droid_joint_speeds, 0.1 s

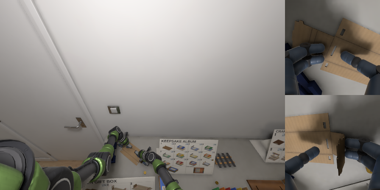R joints -35 7 57 56 -29 107, 432 93 14, 8 17 -98, -40 -90 -19, 44, tips 0 -32 129, 12 29 130, -12 29 130. L joints 13 20 40 35 -77 56, 506 265 4, 1 5 -100, -12 -99 -5, 28, tips 0 23 129, 12 -22 131, -12 -22 131. Torso joints 831. Base. Camera 114 18 1043, 72 15 -67, 20 -98 0

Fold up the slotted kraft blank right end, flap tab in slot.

[-0.04, -0.03, 0.07, 0.39, 0.11, -0.35, 0.68, 0.000, 0.000, 0.000, 0.000, 0.000, 0.000, 0.000, 0.000, 0.000, 0.00, 0.01, -0.01, 0.00, 0.00, 0.00, 0.73, 0.000, 0.000, 0.000, 0.000, 0.000, 0.000, 0.000, 0.000, 0.000, 0.000, 0.000, 0.000, 0.00]
